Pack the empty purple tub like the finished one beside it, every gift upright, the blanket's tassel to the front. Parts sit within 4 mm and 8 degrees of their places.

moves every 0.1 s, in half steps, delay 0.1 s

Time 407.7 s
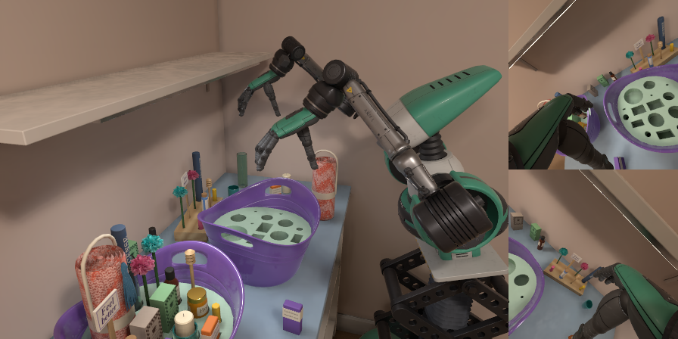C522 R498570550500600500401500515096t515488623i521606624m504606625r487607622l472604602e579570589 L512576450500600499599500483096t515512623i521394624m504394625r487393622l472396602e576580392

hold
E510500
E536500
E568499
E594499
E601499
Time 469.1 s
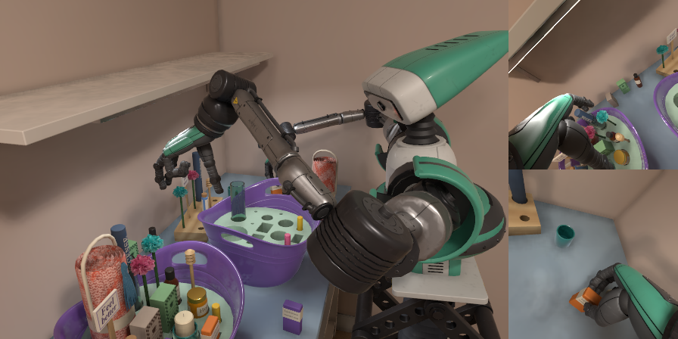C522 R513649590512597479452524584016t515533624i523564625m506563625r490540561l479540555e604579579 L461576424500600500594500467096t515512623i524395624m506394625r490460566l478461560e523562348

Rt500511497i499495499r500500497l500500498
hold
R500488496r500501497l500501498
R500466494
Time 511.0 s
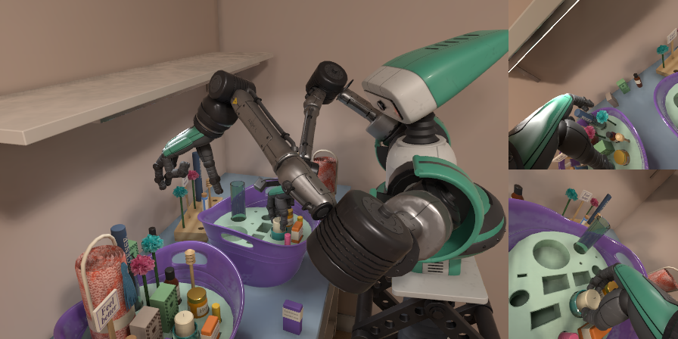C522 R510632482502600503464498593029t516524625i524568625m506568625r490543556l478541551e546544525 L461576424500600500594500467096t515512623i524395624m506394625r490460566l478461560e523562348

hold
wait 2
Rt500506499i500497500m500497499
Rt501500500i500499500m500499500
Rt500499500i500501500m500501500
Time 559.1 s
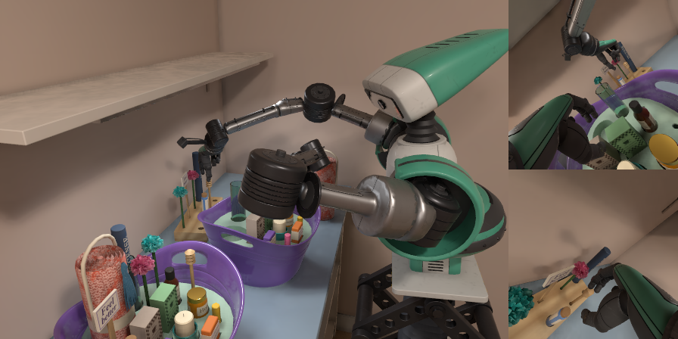C522 R452623549496599514470486594036t515522624i523573625m506574625r490540566l479539560e544562541 L496614485473595513583530453043t515482624i524424625m506424625r490460566l479461559e500561390

R487532473510518503500e470550462 L455464396496536496500
R495528490506510502500e483542485 L459470394496538496500
R500518500504504502500 L465476394496540496500
L471484394496542496500
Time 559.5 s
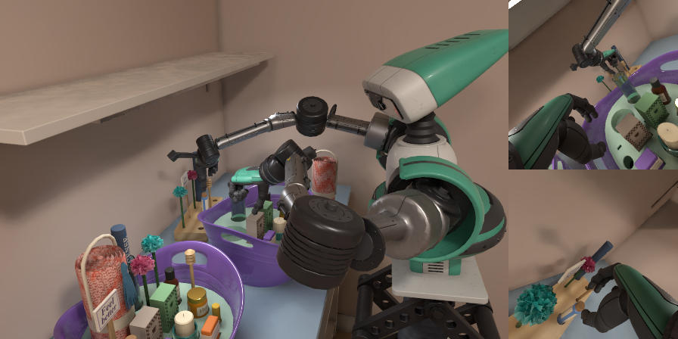C522 R449629544496598520481479596037t515521624i523573625m506574625r490540566l479539560e538570533 L487608464480596517569526432043t515482624i524424625m506424625r490460566l479461560e513567356

L471488394496542496500
L469494392494540496500
L463498392494540496500
L459498392494540496500
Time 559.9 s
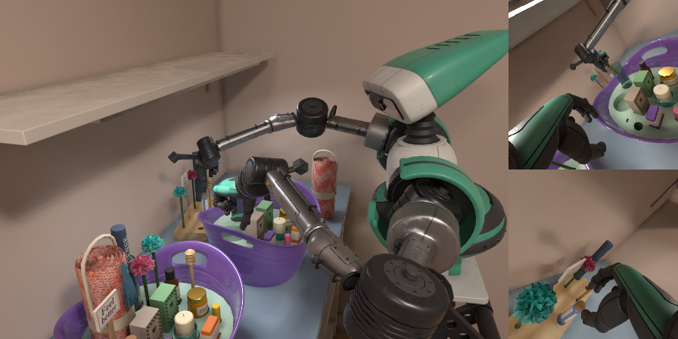C522 R450629544496598521481479596038t515521624i523573625m506574625r490540566l479539560e538571533 L481606442488598518548522415043t515482624i524424625m506424625r490460566l479461560e532579338

R500500500 L453498394494540496500
L449494395494536496500
L447492399496528498500
L453490405496520498500
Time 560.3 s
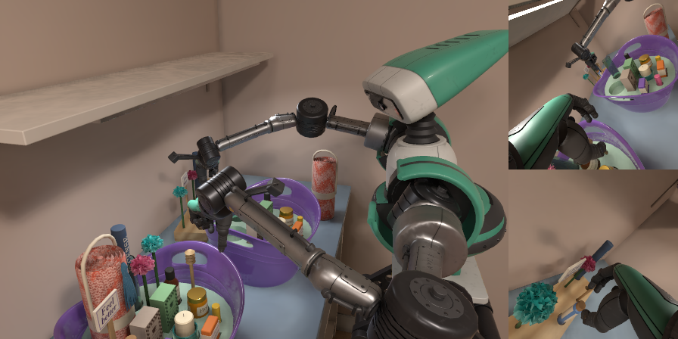C522 R450629544496598521481479596038t515521624i523573625m506574625r490540566l479539560e538571533 L470605418496598518523519405043t515482624i524424625m506424625r490460566l479461560e539582335

L464490424498512500500
L477492449498506500500
L489496475
hold
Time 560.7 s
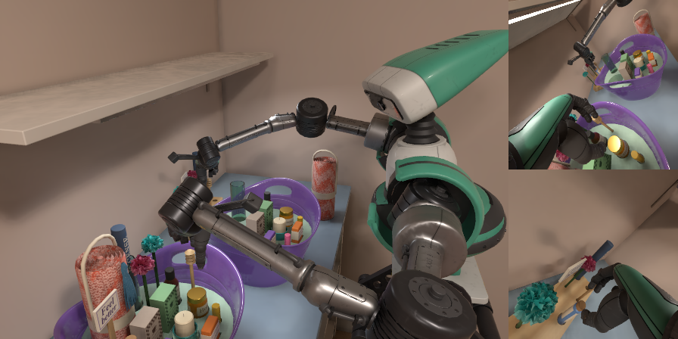C522 R450629544496598521481479596038t515521624i523573625m506574625r490540566l479539560e538571533 L465603407497598518518518403043t515482624i524424625m506424625r490460566l479461560e538582335

L500500500
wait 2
R500514500
R500532500
R500550500
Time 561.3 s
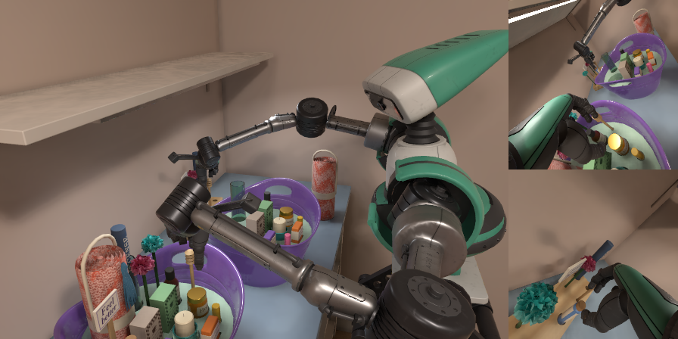C522 R450630544496598521481479596038t515521624i523573625m506574625r490540566l479539560e537571533 L465603406497598517518518403043t515482624i524424625m506424625r490460566l479461560e538582335

R500554502t500502500i500499500m500498500
R502548502t500505500i500496500m500496500
R502534500
R500516498t500504500m500496500
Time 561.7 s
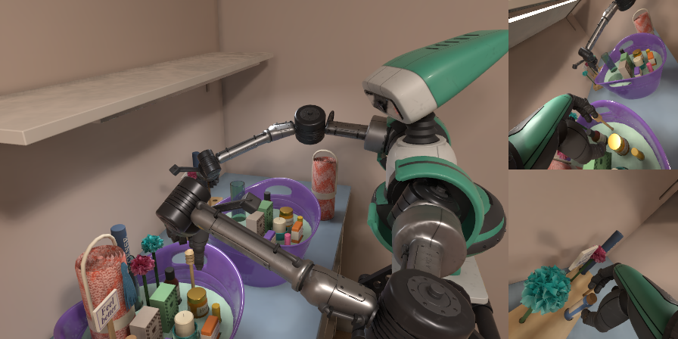C522 R450640544496598521481479596035t515522624i523572625m506572625r490540566l479539560e536577533 L465603407497598517518518403043t515482624i524424625m506424625r490460566l479461560e538582335

R500506500t500504500i500497500m500496500
R500500500t500504500i500497500m500496500
Rt500504500i500497500m500496500
Rt500504500i500497500m500496500
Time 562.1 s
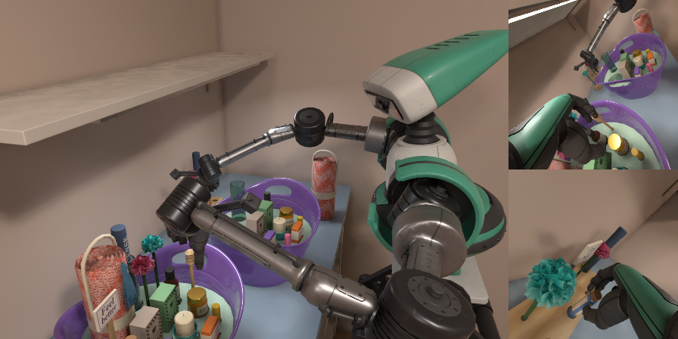C522 R450643544496598521481479596025t515528624i523568625m506567625r490540566l479539560e536578533 L465603407497598517518518403043t515482624i524424625m506424625r490460566l479461560e538582335

Rt500504500i500497500m500496500
Rt500504500i500497500m500496500
R500496500t500499500i500496500m500501500
R500486500m500501500e502504506
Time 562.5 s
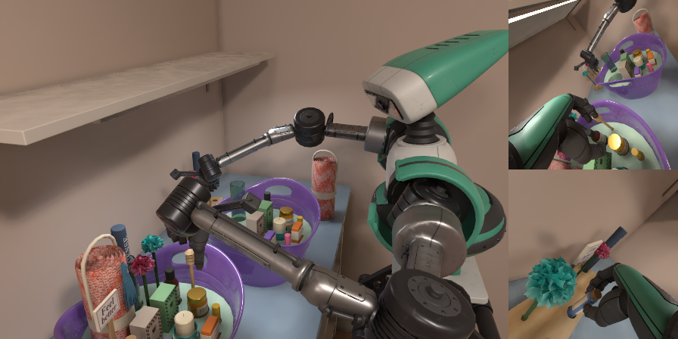C522 R450643544496598521481479596018t515531625i523564625m506563625r490540566l479539560e536578533 L465603407497598517518518403043t515482624i524424625m506424625r490460566l479461560e538582335

R500474500t500504499i500501500m500498499
R502462500t500509498i500499499m500495499r500500498l500500498
R502454500t500510497r500500497
R502460500t500508498m500496499l501500497
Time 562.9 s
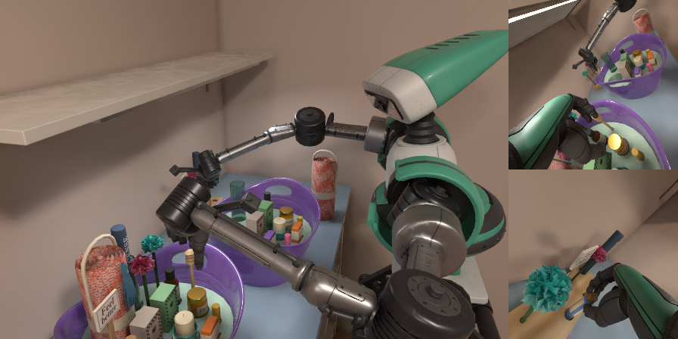C522 R450638544496598521481479596016t515532624i523563625m506563625r490540566l479539559e537578534 L465603407497598517518518403043t515482624i524424625m506424625r490460566l479461560e538582335

R500472500i499498499r500500497l501501497
R500484500m500496498r500500497
Ri499497499l500500498
Ri500497500r500500497l500500498
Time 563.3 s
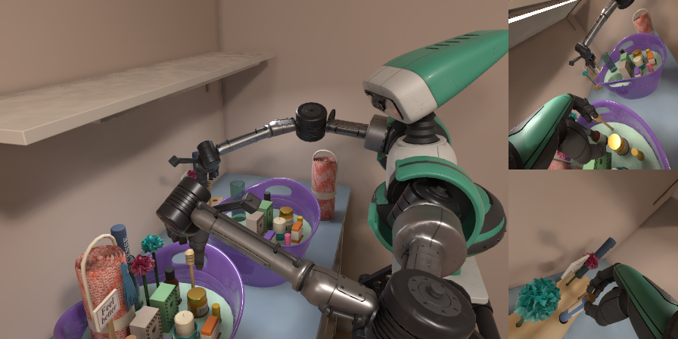C522 R450632544496598521481479596013t515534624i523563624m507562625r490540561l479540556e537575534 L465603407497598517518518403043t515482624i524424625m506424625r490460566l479461560e538582335

Rt500507498l500500498
Rm499496499r500501497l500501498
Rt500508498m499495498r500501497l500501498
R500496500i499497499l500501498
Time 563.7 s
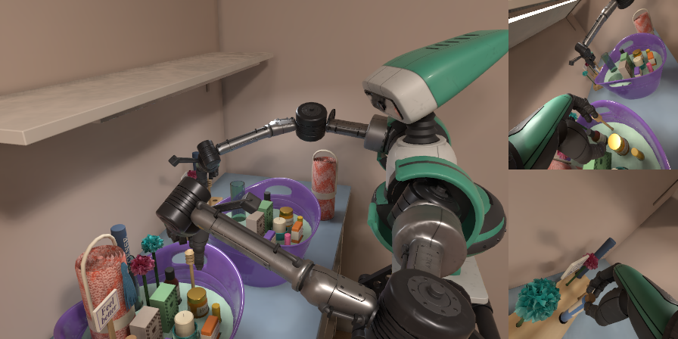C522 R450632544496598521481479596013t515534624i524562625m506562625r490540559l479540553e537575534 L465603407497598517518518403043t515482624i524424625m506424625r490460566l479461560e538582335

R502478500i499496499r500501498
R504452498t501509498m500495498l500501499
R512424497500498500500r499501499e513458513
R524404491500494500500t501510497m500495498r499502499e521440521
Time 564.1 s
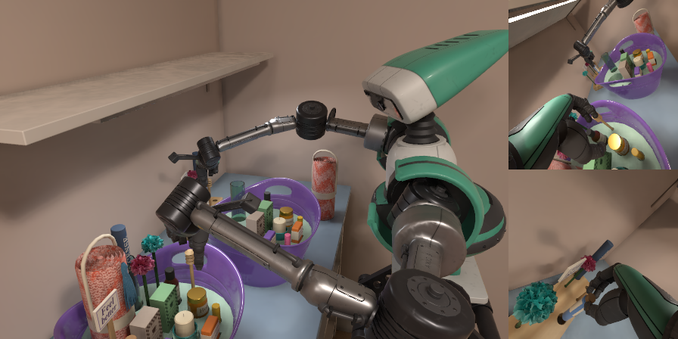C522 R450628544496598521481479596012t515534624i523562625m506561625r490542556l478541551e538573535 L465603407497598517518518403043t515482624i524424625m506424625r490460566l479461560e538582335

R541398484500488500500t500510497i500495499m500494499e540430538
R557404477500482500500
R574418470500476498500
R586436460500472498500
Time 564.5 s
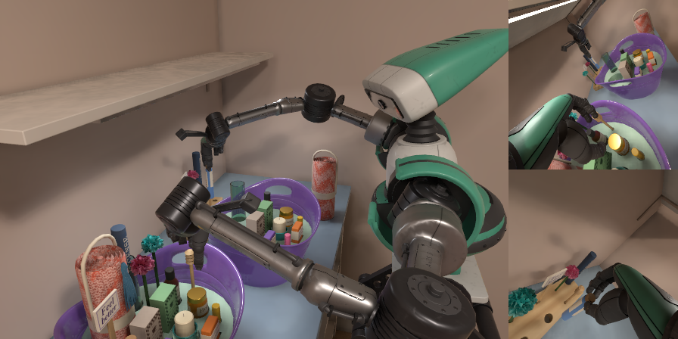C522 R457609541494598521474478594012t516535624i524562625m506561625r490543556l478542551e545560542 L465603406497598518518518403043t515482624i524424625m506424625r490460566l479461560e538581335

R593452453500470498500e567460553
R593462445500470498500e564468545
R591470437500468498500e556476537
R588470428500466498500e547478526
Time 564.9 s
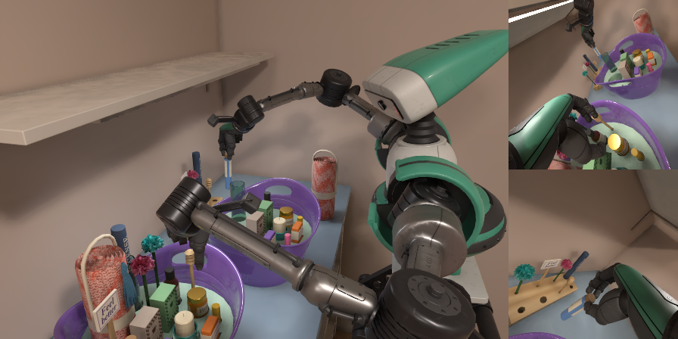C522 R475598532490598520456478587012t516534624i524561625m506561626r490543556l478542551e558552553 L465603407497598517518518403043t515482624i524424625m506424625r490460566l479461560e538582335

R578478416500466498500e533480514
R567482407500466498500e516482499 L502500500
R549486396500464498500e499480484
R534486392502464498500
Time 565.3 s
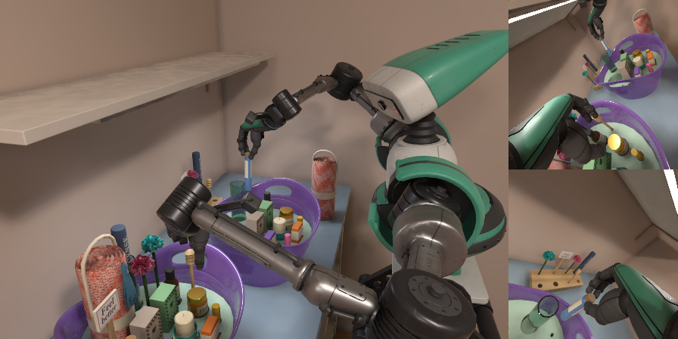C522 R491593516486597518437477574012t516534624i524561625m506561626r490543556l478542551e566548557 L465603407497598517518518403043t515482624i524424625m506424625r490460566l479461560e538582335

R518492387500466498500
R508496384500468498500
R496498384500468498500e459486444
R488500385500470498500e459486438
